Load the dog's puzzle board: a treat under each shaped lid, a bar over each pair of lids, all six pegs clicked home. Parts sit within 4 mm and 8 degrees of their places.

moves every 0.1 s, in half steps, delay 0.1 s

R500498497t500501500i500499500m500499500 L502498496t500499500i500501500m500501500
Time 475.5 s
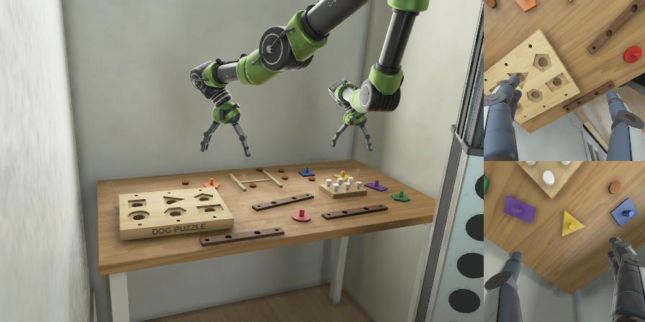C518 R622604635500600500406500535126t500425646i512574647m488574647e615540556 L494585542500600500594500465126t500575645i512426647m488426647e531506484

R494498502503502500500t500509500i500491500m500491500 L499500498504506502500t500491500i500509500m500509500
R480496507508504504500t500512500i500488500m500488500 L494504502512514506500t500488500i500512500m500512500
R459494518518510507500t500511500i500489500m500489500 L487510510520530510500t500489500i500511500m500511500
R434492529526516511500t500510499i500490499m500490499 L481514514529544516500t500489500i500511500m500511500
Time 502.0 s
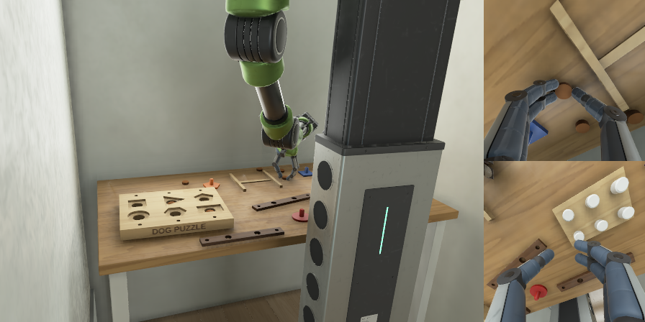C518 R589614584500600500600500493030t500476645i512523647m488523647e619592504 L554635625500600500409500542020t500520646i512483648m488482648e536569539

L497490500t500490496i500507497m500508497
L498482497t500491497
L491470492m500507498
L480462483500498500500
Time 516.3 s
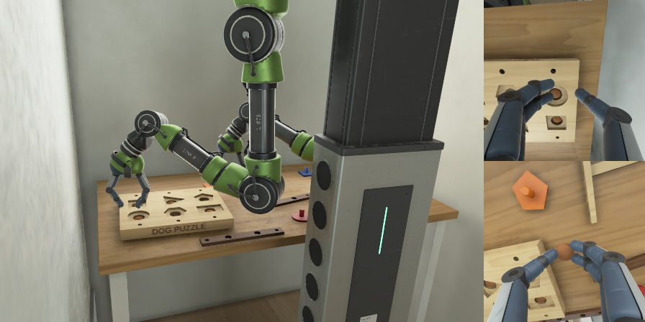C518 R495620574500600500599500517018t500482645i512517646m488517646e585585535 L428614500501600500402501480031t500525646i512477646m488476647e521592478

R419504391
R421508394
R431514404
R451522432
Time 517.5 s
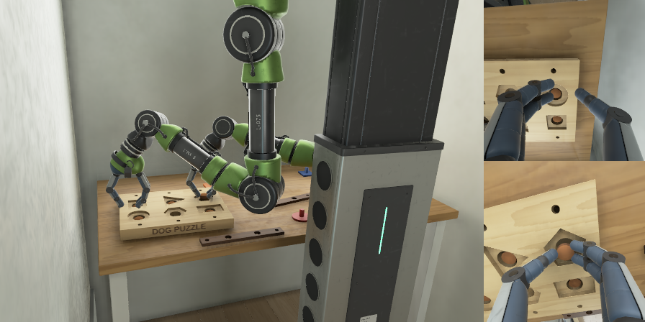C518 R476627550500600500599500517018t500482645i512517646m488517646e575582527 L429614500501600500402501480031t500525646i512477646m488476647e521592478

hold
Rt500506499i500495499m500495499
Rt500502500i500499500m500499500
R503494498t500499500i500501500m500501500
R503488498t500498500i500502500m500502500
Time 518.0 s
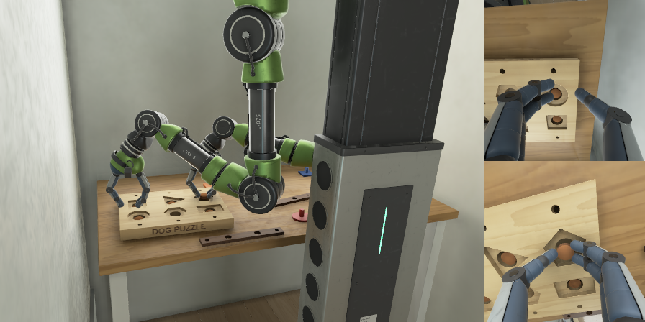C518 R476627550500600500599500517020t500481646i512518647m488518647e575582527 L429614500501600500402501480031t500525646i512477646m488476647e521592478

R504482502t500497500i500503500m500503500
R510478513t500495500i500505500m500505500
R517476530t500494500i500506500m500506500
R532478556
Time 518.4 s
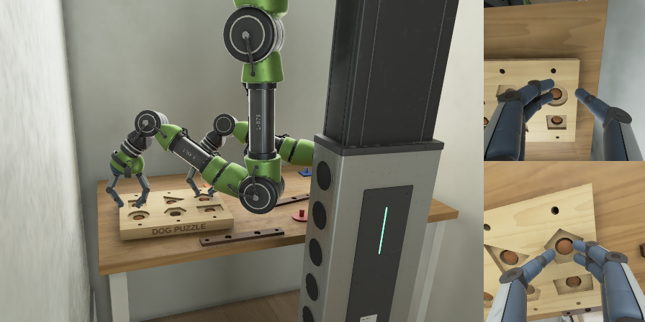C518 R477624551500600500599500517027t500477646i512521647m488522647e575582527 L429614500501600500402501480031t500525646i512477646m488476647e521592478

R546482581
R557486602500498500500
R562490613
R566494618
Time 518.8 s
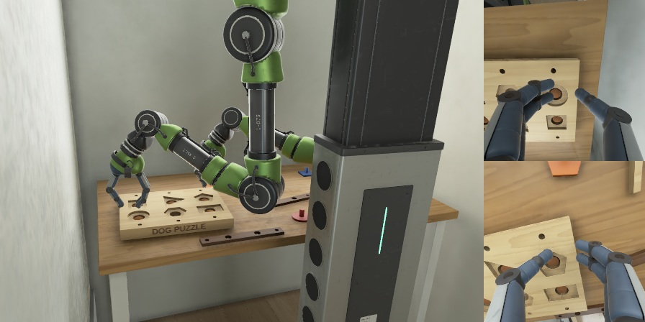C518 R484622565500600500599500517035t500473646i512525647m488525647e578582531 L429614500501600500402501480031t500525646i512477646m488476647e521592478

R565496621500498500500
R567496622
R567498622500498500500
R568498621
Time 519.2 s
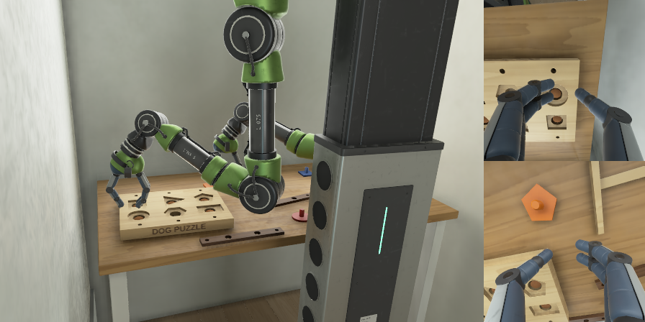C518 R494621584500600500598500518035t500473646i512525647m488525647e581582538 L429614500501600500402501480031t500525646i512477646m488476647e521592478

R568500621500498500500
R567500622
R567502622502498499500
R567502622
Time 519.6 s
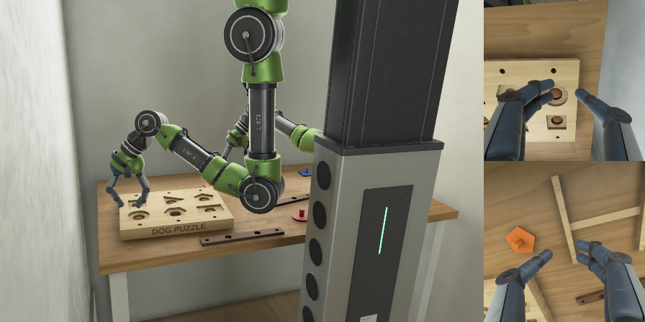C518 R505621604500600499598501519035t500473646i512525647m488525647e583580547 L429614500501600500402501480031t500525646i512477646m488476647e521592478

R568504621502498499500
R567506620
R567508620501498502500
R567514620
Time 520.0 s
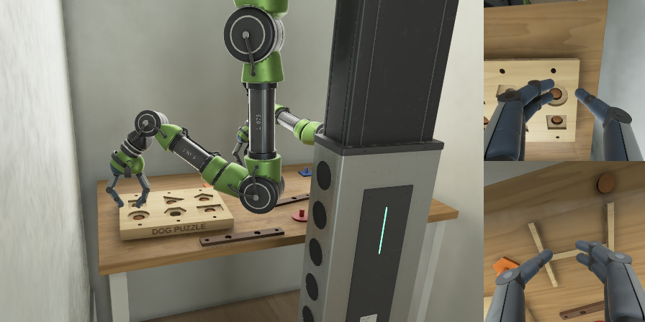C518 R515622624500600500598500520035t500473646i512525647m488525647e584575557 L429614500501600500402501480031t500525646i512477646m488476647e521592478

R566520618501498502500
R560532607
R549540588
R533546558
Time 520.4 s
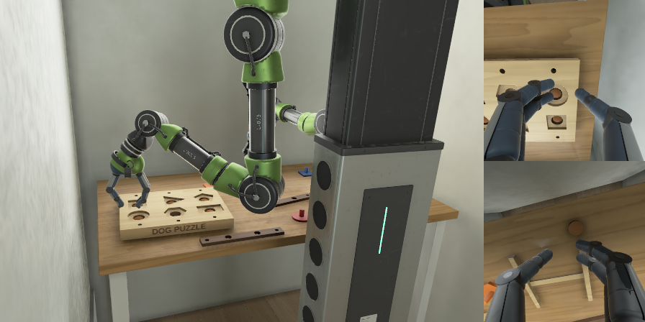C518 R526628645499600499598501521035t500473646i512525647m488525647e585564573 L429614500501600500402501480031t500525646i512477646m488476647e521592478

R519544528
R509536508
R504524502
R502514499
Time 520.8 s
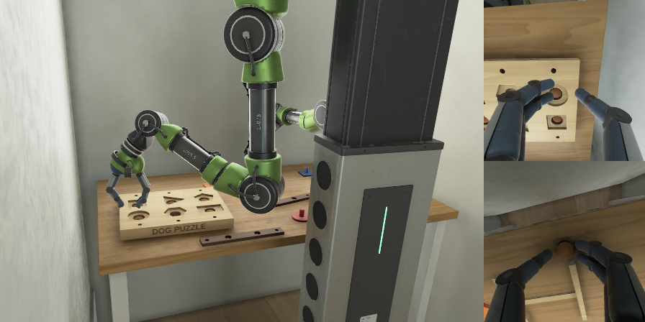C518 R528634649499600500598501521035t500473646i512525647m488525647e585560577 L429614500501600500402501480031t500525646i512477646m488476647e521592478

R502508499
hold
hold
hold
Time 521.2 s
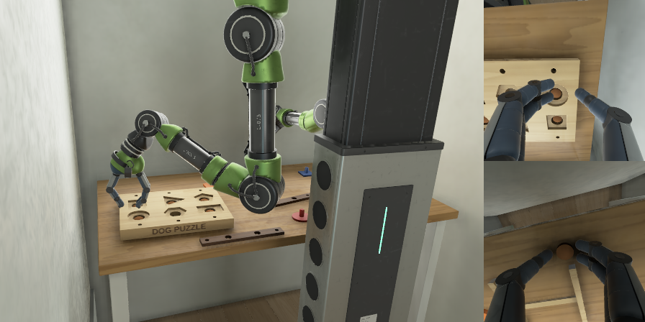C518 R528635649499600500598501521035t500473646i512525647m488525647e584560577 L429614500501600500402501480031t500525646i512477646m488476647e521592478

Rt500505500i500494500m500494500 L503498498
R502500499 L505494494500498500500
Rt500505500 L511490484500496500500
Rt500505500i500494500m500494500 L520488470500492500500
Rt500505500i500494500m500494500 L529490456500488500500
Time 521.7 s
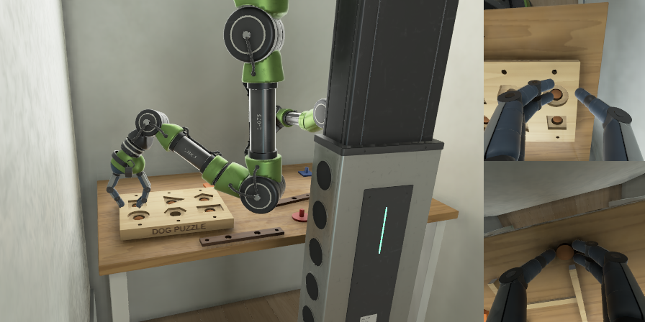C518 R528635649499600500598501521025t500478646i512520647m488520647e584560578 L429613499501600500402501479031t500525646i512477646m488476647e521592477

Rt500505500 L536496445500484500500
Rt500501499i500498499m500498499 L537502442500482500500
Rt500504498i500496498m500496498 L531506454500486500500
Rt500508497i500494498m500494498 L522508469498490501500
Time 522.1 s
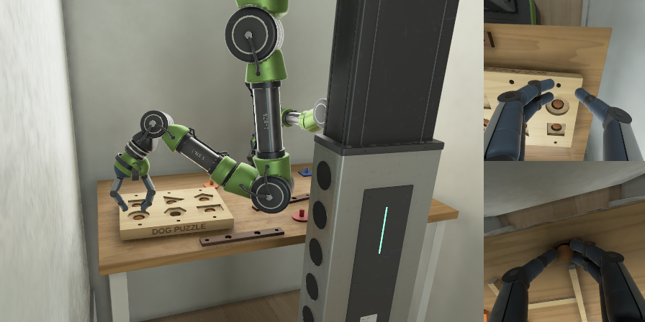C518 R528635649500600500598500521020t500480646i512517647m488518647e584560578 L435613491501600501404501471031t500525646i512477646m488476647e527591477

R500492497t500510497i500493498m500493498 L512508483
R500482497
R497470490500498500500
R492460479
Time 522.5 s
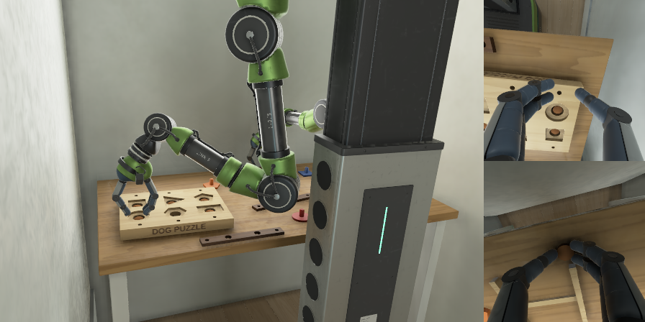C518 R528634649499600500598501521018t500481645i512517647m488517647e584560577 L436614488500600500405500468031t500525646i512477646m488476647e531591476

R477454452500494500500
R463452428500492500500
R450456403500490500500
R442464389500488500500
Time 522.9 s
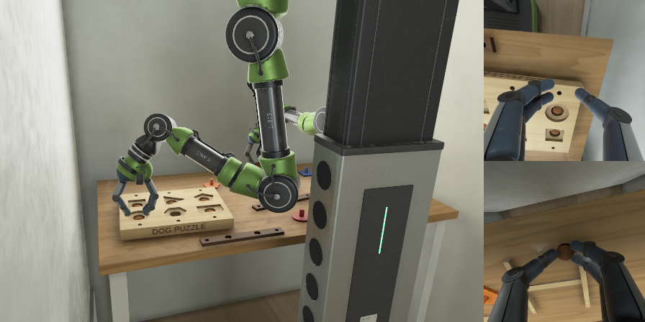C518 R524627641499600500597501524018t500482645i512517647m488517647e585565572 L437614488500600500405500468031t500525646i512477646m488476647e531591476

R436472381499488498500
R435478376499486498500
R435482376499486498500
R435484376498486501500
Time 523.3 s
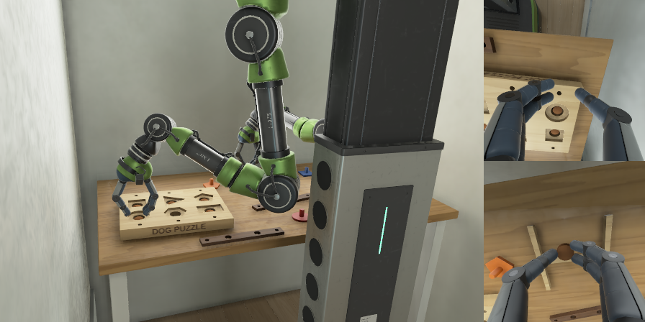C518 R513623622500600500595500531018t500482645i512517647m488517647e583573560 L436614488500600500405500468031t500525646i512477646m488476647e531591476

R435486376498488501500
R435490376498488501500
R437492375500488500500
R435492376500486500500
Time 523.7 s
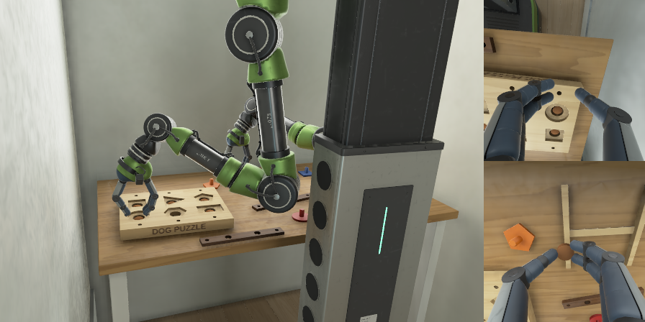C518 R502621602500600500593500538018t500482645i512517647m488517647e581577551 L436614488500600500405500468031t500525646i512477646m488476647e531591476

R435494376500486500500
R435494376500486500500
R435496376498488501500 L503498500
R435496376498488501500
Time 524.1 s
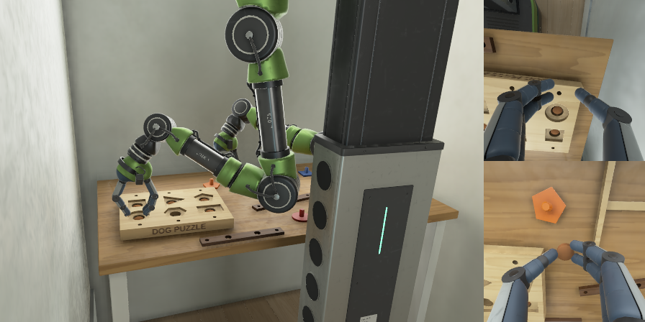C518 R491620583500600501589499545018t500482645i512517647m488517647e577579543 L436614488500600500405500468031t500525646i512477646m488476647e531591476

R435498376498488501500
R435498376500486500500
R437498375500486500500
R435498376500486500500
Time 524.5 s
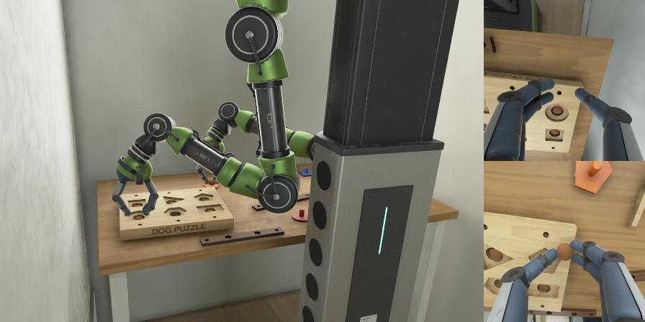C518 R480620563501600500586499551018t500482645i512517647m488517647e573579536 L436614488500600500405500468031t500525646i512477646m488476647e531591476

R437500375498488501500
R436502378498488501500
R437502375498488501500
R436504378500486503500
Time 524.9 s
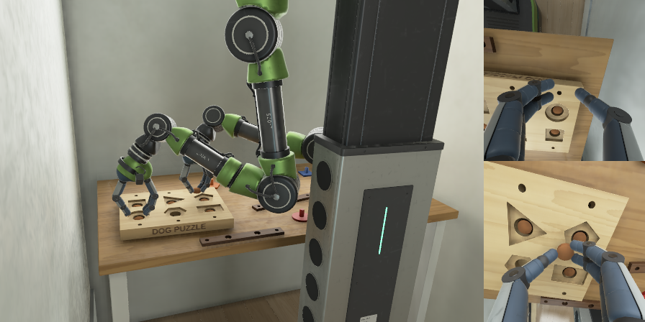C518 R468620540501600500582499558018t500482645i512517647m488517647e565575528 L436614488500600500405500468031t500525646i512477646m488476647e531591476

R440508383501486502500
R446514395501488502500
R462522423
R478528451498496501500
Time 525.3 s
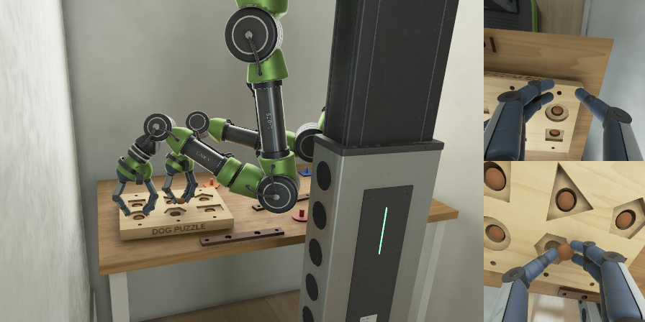C518 R459622524501600501578499563018t500482645i512517647m488517647e559572523 L436614488500600500405500468031t500525646i512477646m488476647e531591476

R490526477
R498522491 L503498500
R500514497
R502508499
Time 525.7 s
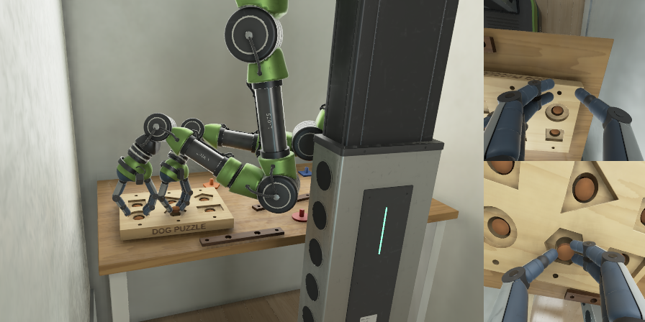C518 R457626520501600500577500564018t500482645i512517647m488517647e556570521 L437614488500600500405500468031t500525646i512477646m488476647e531591476

R502504499
hold
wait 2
Rt500506498i500495498m500495498 Lt500496500i500504500m500504500
Rt500502500i500499500m500499500 Lt500496499i500502500m500503499
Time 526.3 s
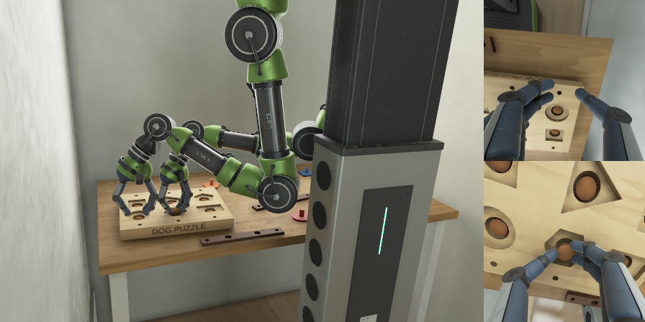C518 R457627520500600500577500564018t500482645i512517647m488517647e556570521 L436614488500600500405500468031t500525646i512477646m488476647e531591476

R503494498t500499500i500501500m500501500 Lt500493498i500504499m500505499
R503488498t500498500i500502500m500502500 Lt500498500i500501500m500501500
R506480501t500497500i500503500m500503500 L502498503t500497499i500502499m500503499
R518474507500502500500t500495500i500505500m500505500 L500498523500502500500t500502501i500498501m500499501
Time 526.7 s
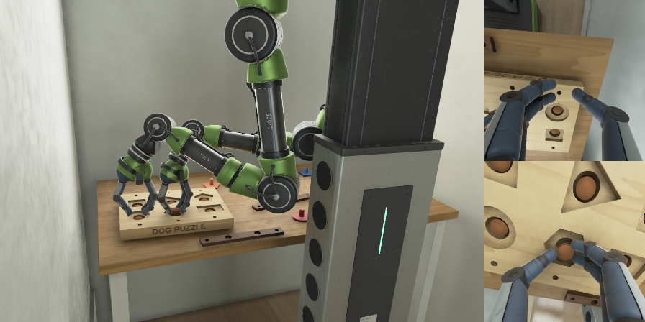C518 R457627520500600500577500564022t500480646i512518647m488519647e556570521 L436614488500600500405500468022t500519644i512480646m488480646e531591476

R538472517500508500500i500505500 L499498546500504500500t500498500i500501500m500502500
R568474531500514500500 L498498567500508500500t500502501i500498501m500499501
R595476544500520500500t500499500 L500498583500510500500t500497500i500502500m500502500
R617480553502524499500 L502498603503516500500t500501500i500501500m500499500
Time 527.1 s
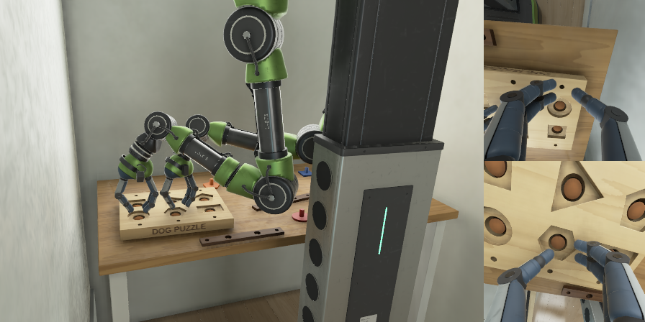C518 R462623523500600500579500561031t500475646i512523647m488523647e561574522 L436614494500600500405500470022t500519645i512480646m488481646e529591475

R627484560502526499500 L511498622503520500500t500501500i500501500
R633488561502526499500 L519498633502526499500m500499500
R634490562500528500500i500499500 L529498638500530500500
R636492561499528498500 L537500637500532500500
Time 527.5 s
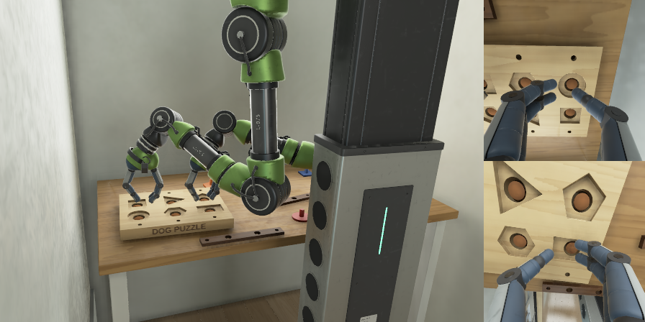C518 R481620532500600500587500550032t500475646i512524647m488524647e578584522 L437614512500600500402500480022t500520645i512480646m488480646e522592474

R637494563500528497500 L548500634503536500500
R637496563500528497500 L561500629502538499500
R636496561502528499500 L571500624502542499500
R636496561502528499500 L583500618502544499500
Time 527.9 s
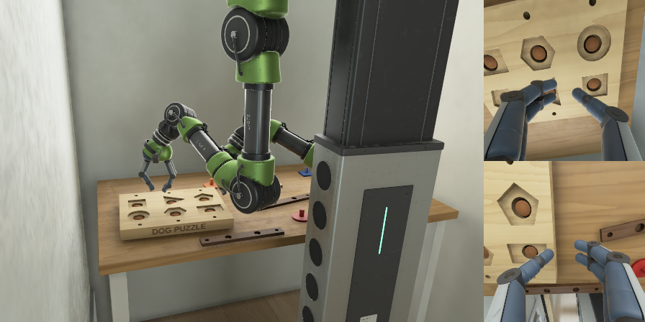C518 R505619543500600500594500534031t500475646i512523647m488524647e601591520 L445614537500600499400500502023t500520645i512480646m488480646e514593478

R634498562502528499500 L591500609502546499500
R635498564500528497500 L603500600502546499500
R634498562500528497500 L610502590502546499500
R634498562502528499500 L619502579502546499500
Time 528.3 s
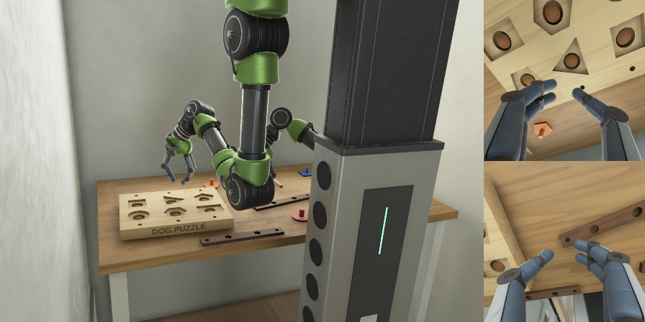C518 R527618554500600500598500518031t500475646i512523647m488524647e615593515 L460615555500600499404500527023t500520645i512480646m488480646e512593480

R634500562502528499500 L626502568503546498500
R634500562502528499500 L634502555503546498500
R634500562500528497500 L638504541502544499500
R634500562502528499500 L640504527502542499500
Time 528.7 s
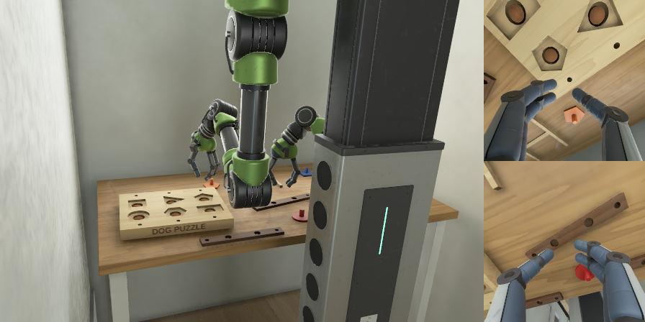C518 R546618563500600500600500505031t500475646i512523647m488524647e623592509 L477615565500600499412500547023t500520645i512480646m488480646e512593480

R634502562502528499500 L642506513502540499500
R634502562502526499500 L642506499500538497500
R634504562500526497500 L641508485500536497500
R634502565500528497500 L640508473500532497500
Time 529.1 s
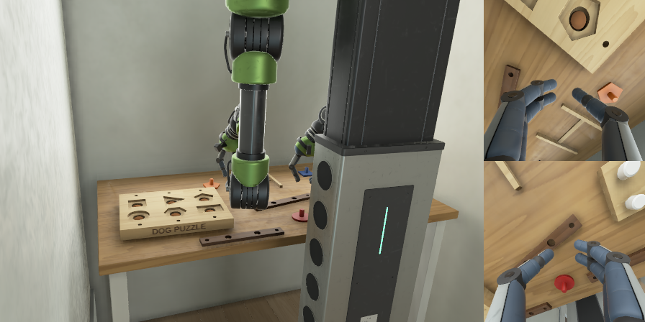C518 R567618573499600500599501489031t500475646i512523647m488524647e625591500 L500616569499600500425500566023t500520645i512480646m488480646e512593477

R634504565500528497500 L637508460500528497500
R634504565502528499500 L635510447500524497500
R635504564502528499500 L629512436499520498500
R634506562502528499500 L624512425499516498500
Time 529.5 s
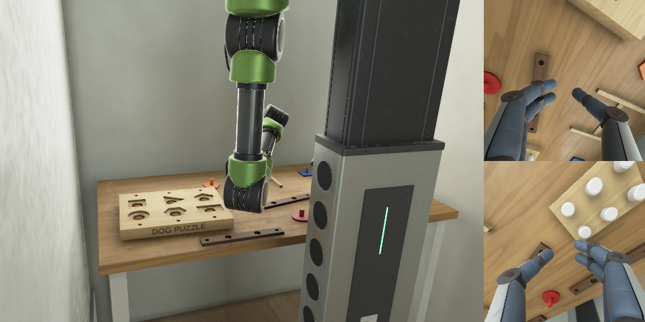C518 R589619583499600500597500474031t500475646i512523647m488524647e620592498 L523618564500600500437500578023t500520645i512480646m488480646e510593473

R635506564500528497500 L616514415499512498500
R634508565500528497500 L609518409500508497500
R634510565500528497500 L601522402
R634512565500528497500 L588530401
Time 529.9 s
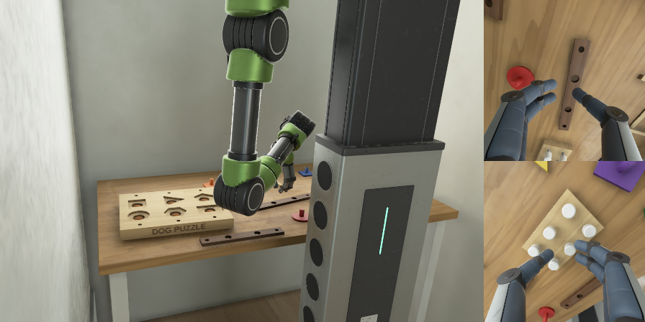C518 R610620593499600500591501459031t500475646i512523647m488524647e616592506 L542620551499600500443499582023t500520645i512480646m488480646e505592471

R632516563500528497500 L574536409499498498500
R627522560500526497500 L548544434
R615530554502522499500 L526548461
R584538539502516499500 L510540483
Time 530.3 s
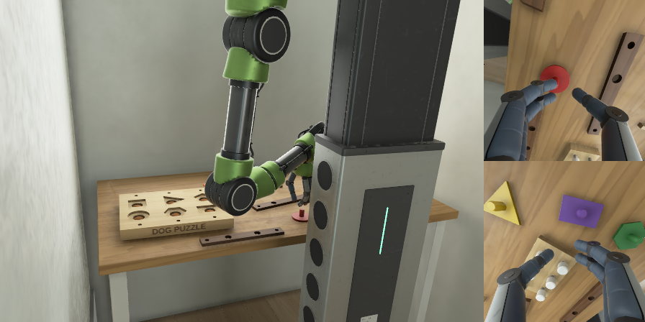C518 R631623604500600500584500445031t500475646i512523647m488524647e618593517 L556625537500600501444499583023t500520645i512480646m488480646e500592471

R550544523 L501530492
R522538509 L499518496
R507528502 L498512497
R502518499
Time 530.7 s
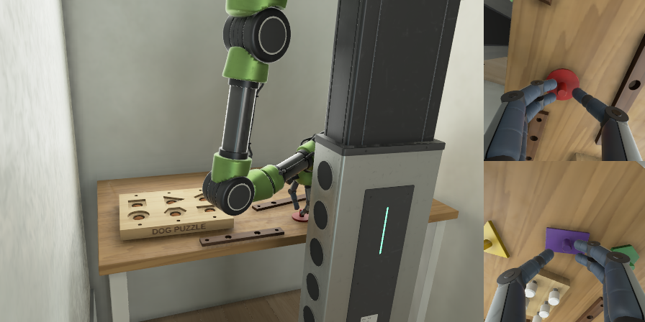C518 R642629609500600500580500440031t500475646i512523647m488524647e621592522 L557631535500600500443500582023t500520645i512480646m488480646e498591471

hold
hold
hold
R500500500
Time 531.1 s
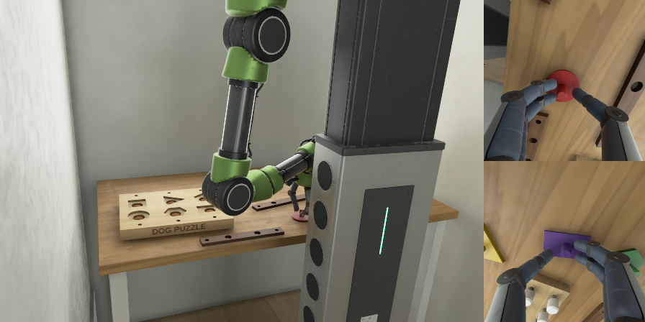C518 R642632609500600500580500440031t500475646i512523647m488524647e621592521 L557632535500600500443500582023t500520645i512480646m488480646e498591471

hold
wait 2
L502500496t500496500i500504500m500505500
L505500496
Lt500496500i500504500
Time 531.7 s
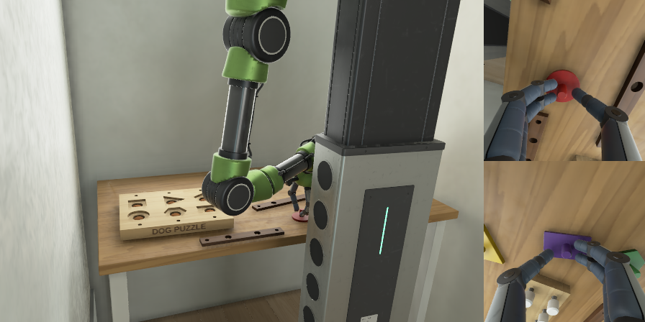C518 R643632609500600500580500440031t500475646i512523647m488524647e621592521 L557632535500600500443500582020t500519645i512482646m488482647e498591471

L503500498t500496500i500504500m500505500
Lt500496500i500504500m500505500
Lt500496500i500504500m500505500
Lt500495500i500505500m500505500
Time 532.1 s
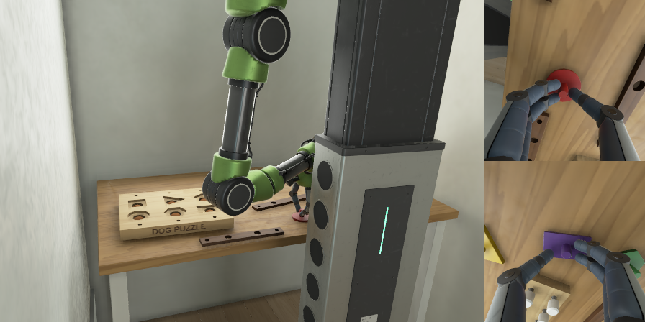C518 R643632609500600500580500440031t500475646i512523647m488524647e621592522 L557632535500600500443500582010t500514645i512486646m488488647e499591471

Lt500501500m500501500
L499496498t500499500i500501500m500501500
L499488498t500496498i500502498m500503498
L495476504500498500500t500492497i500504498m500505498
L490464507500496500500t500495498i500503499m500503499
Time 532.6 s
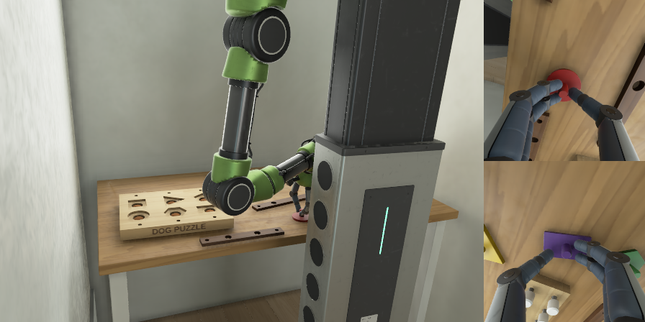C518 R643632609500600500580500440031t500475646i512523647m488524647e621592522 L557632535500600500443500582008t500514646i512488647m488489647e499591471

L472456523500490497500m500503499
L450452540500484497500
L425452556502476496500
L405458566502470496500
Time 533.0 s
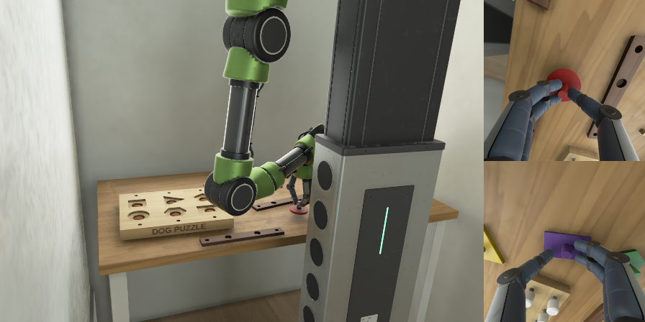C518 R643632609500600500580500440031t500475646i512523647m488524647e621592521 L554625538501600500439501580006t500512645i512488647m488489647e500592471

L389466565502466496500t500495498m500504498
L378472561502466496500i500504498m500505498
L372478553502466496500t500494498i500505498
L366482545502466496500
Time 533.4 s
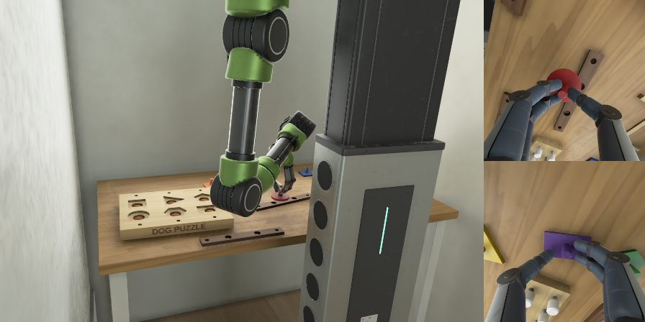C518 R643632609500600500580500440031t500475646i512523647m488524647e621592521 L538619549505600500427503568006t500512645i512488647m488490646e504592469

L364488535501464494500
L361490524499464496500
L360492513500464497500
L358492504500466497500
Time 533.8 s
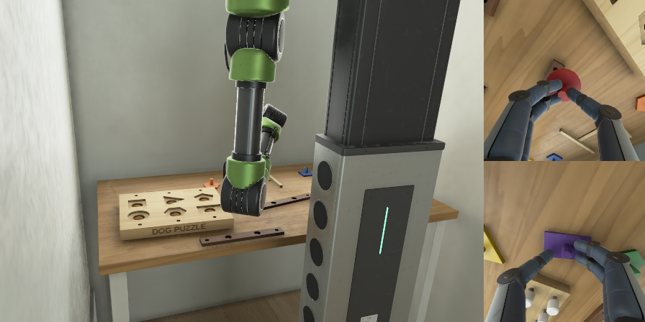C518 R642632609500600500580500440031t500475646i512523647m488524647e621592521 L516617556508600501415506552005t500512645i512488646m488490646e509592468

L358494494500466497500
L358494484499466496500
L360496473499466496500
L362498463499468496500
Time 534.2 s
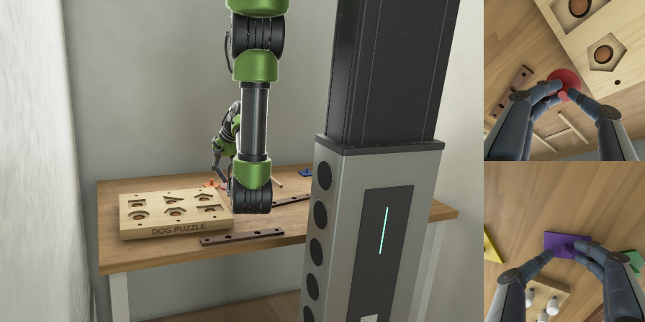C518 R642632609500600500580500440031t500475646i512523647m488524647e621592521 L490616556511599503406510533005t500512645i512488646m488490646e514592471

L365498453498468497500
L369498445496468495500
L372500436496468495500
L376502428496468495500
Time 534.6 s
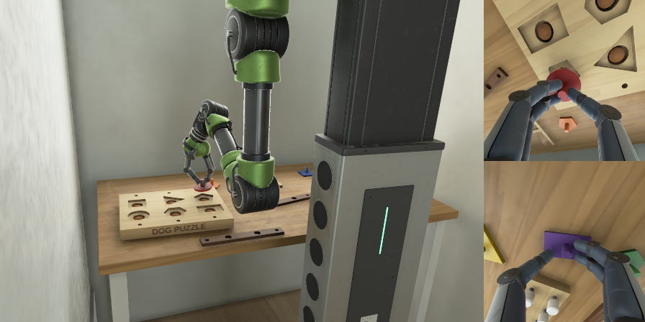C518 R642632609500600500580500440031t500475646i512523647m488524647e621592521 L469615549514599504402514515005t500512645i512488646m488490646e515593475

L383502420496468495500
L387502412496468495500
L395504404496468495500
L400504397495468496500
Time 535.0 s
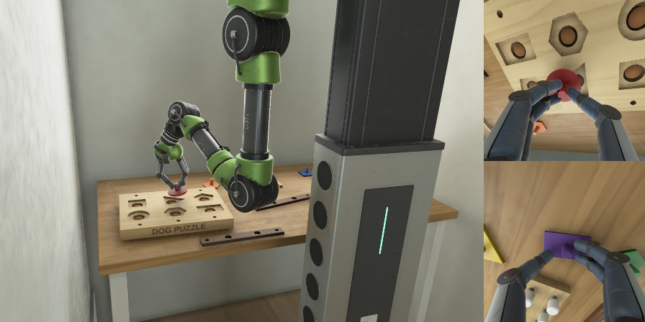C518 R642632609500600500580500440031t500475646i512523647m488524647e621592521 L452616538517598505401517500005t500512645i512488646m488490646e514593478

L410508393494470495500
L420510393494472495500
L436512405495476496500
L455516426496482498500
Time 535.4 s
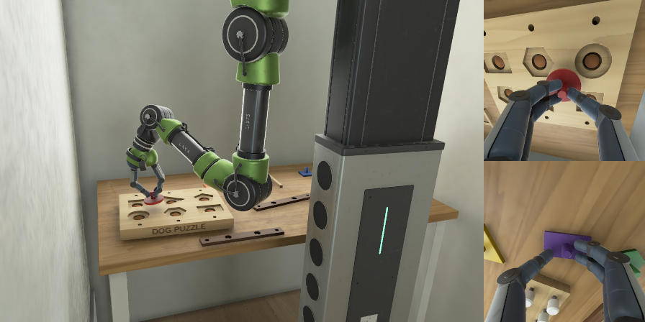C518 R642632609500600500580500440031t500475646i512523647m488524647e621592521 L437617522519598506404520483005t500512645i512488646m488490646e511593481

L474518452497488500500
L486518475
L494516489
L499512496
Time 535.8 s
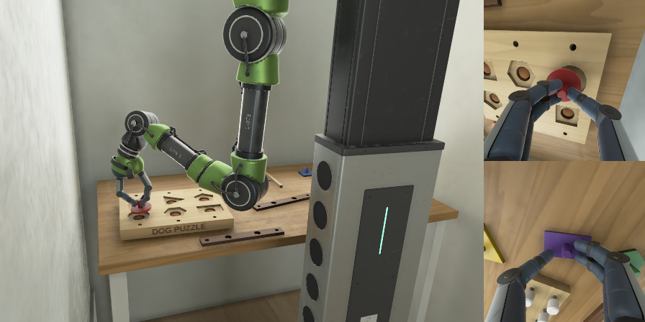C518 R642632609500600500580500440031t500475646i512523647m488524647e621592521 L431619513520598507406521474005t500512645i512488646m488490646e510593482

hold
hold
hold
hold
